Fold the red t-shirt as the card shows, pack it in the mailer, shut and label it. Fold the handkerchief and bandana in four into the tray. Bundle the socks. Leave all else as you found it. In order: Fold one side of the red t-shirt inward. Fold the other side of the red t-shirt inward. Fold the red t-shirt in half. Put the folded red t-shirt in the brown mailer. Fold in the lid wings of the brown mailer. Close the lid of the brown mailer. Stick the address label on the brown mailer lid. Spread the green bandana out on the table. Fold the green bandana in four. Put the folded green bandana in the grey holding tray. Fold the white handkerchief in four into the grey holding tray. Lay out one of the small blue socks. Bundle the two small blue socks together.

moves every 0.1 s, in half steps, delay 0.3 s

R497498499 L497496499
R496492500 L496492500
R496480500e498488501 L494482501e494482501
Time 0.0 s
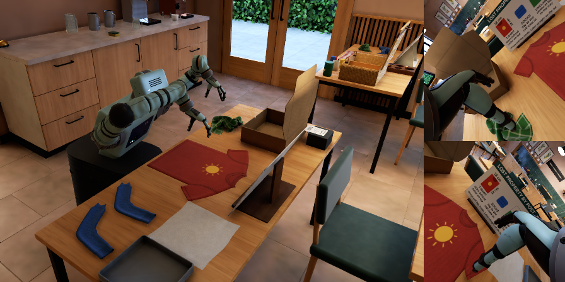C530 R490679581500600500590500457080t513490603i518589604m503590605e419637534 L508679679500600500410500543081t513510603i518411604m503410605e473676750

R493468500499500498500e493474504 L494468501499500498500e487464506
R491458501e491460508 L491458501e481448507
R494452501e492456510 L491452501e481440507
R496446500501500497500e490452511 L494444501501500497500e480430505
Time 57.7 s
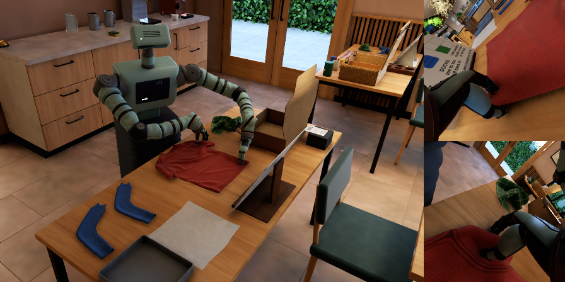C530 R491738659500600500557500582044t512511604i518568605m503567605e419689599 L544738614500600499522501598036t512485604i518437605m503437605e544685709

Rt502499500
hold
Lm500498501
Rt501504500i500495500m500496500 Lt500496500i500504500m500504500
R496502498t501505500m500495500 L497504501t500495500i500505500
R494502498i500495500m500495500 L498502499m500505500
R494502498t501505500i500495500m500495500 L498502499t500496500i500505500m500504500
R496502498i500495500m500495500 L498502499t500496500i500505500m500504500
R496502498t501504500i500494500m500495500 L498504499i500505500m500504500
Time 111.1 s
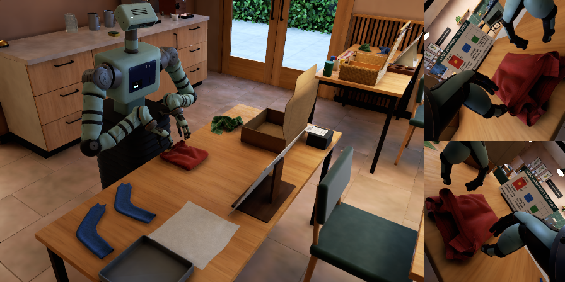C530 R447719614507600495596492472029t513519605i518560606m504560605e372692569 L469720643508600494437510577035t513484604i518437605m503437605e472702731

R502474445504498504500 L528494456504488507500
R502474445504498504500 L526494460502488506500
R502472445501498504500 L525496465500490503500
R502470445501496501500e484440461 L523496466500490500500e511494461
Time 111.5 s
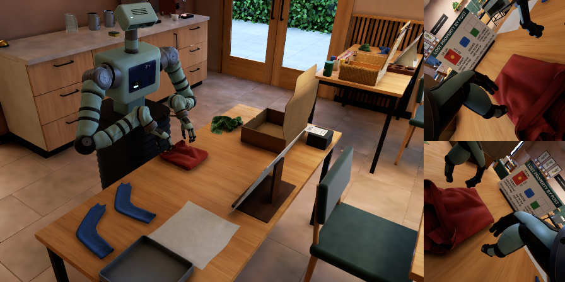C530 R447714600501600499596499473029t513519605i518560606m504560605e369682559 L477719632501600499429501571035t513485604i518437605m503436605e470704718

R502470448e478438466 L522498464500490500500
R502470448499498496500e475444474 L522502464500492500500
R500468449498496494500e469448480 L520504466499492499500
R500466449498494491500 L519506467499490499500
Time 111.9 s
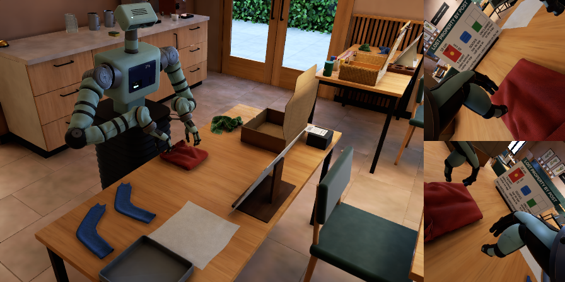C530 R448709589500600500597500475029t513519605i518560606m504560605e365669551 L481719624500600500425500566036t513485604i518437605m503436605e472703709

R501466451498494489500 L519508470499490499500e519488470
R501466451498496489500 L519512473499492499500e531482475
R501464451498496489500 L517514477499494501500e522484480
R501462451497496487500 L511514482499494501500e511490485
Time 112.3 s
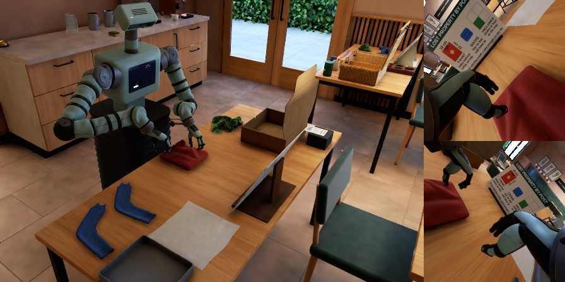C530 R448701576507600499598492480029t513519605i518560606m504560605e357657547 L486722616500600500420500559036t513485604i518437605m503436605e474701701

R501462453497496487500 L506512489
R501460456497496487500 L503512495
R500458457497496487500 L503514497
R498456459498494486500 L503516500
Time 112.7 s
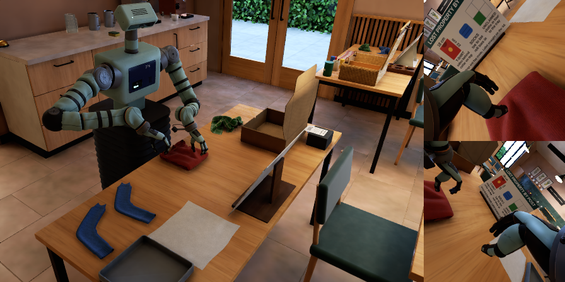C530 R449694566516599498597484483029t513519605i518560606m504560605e350646546 L489725612500600500418500557036t513485604i518437605m503436605e477699698

R498454459498494486500 L501520501
R499454460498496486500 L499522501
R501458465498494489500 L499526501
R499462469498494491500 L500530503
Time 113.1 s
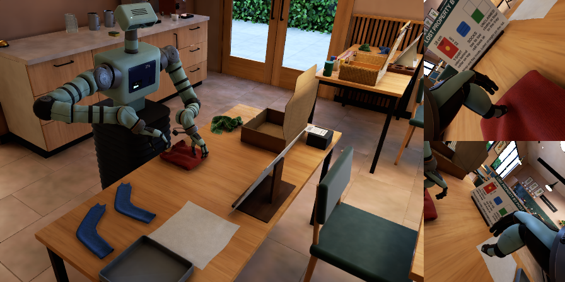C530 R449685556526597497596474487029t513519605i518560606m504560605e345634547 L489730611500600500418500557036t513485604i518437605m503436605e478698698

R498468477499494493500 L500528503
R498476486 L500520503
R499486493 L500510503
hold
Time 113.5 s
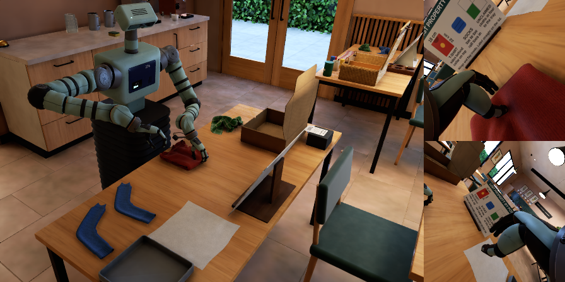C530 R449676548533594497594467492029t513519605i518560606m504560605e342624549 L489737611500600500418500557036t513485604i518437605m503436605e478699699

Lt500501501
hold
hold
hold
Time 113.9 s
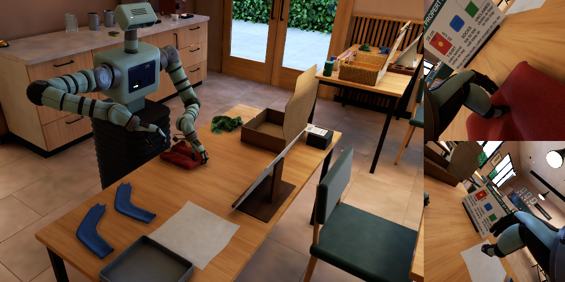C530 R449675547533594497594467492029t513519605i518560606m504560605e343622549 L489737611499600500418500557036t513485604i518437605m503436605e478699699

hold
hold
hold
R501496504
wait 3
Lt500495500i500504500m500505500
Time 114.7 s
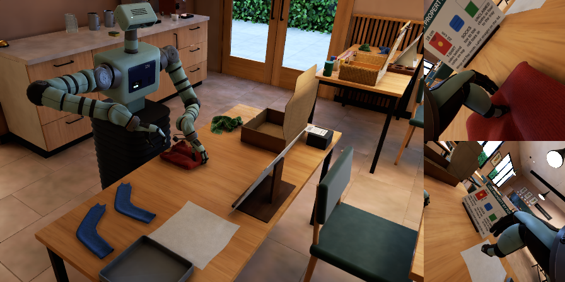C530 R450675547533594497594467492029t513519605i518560606m504560605e343623549 L489737611499600500418499557036t513485604i518437605m503436605e478699699

R500498503 L498504504
L497502505m500505500
L497502505t500495500i500503501m500505500
L498502504t500495500i500503501m500505500
L498502504t500495500i500504500m500505500
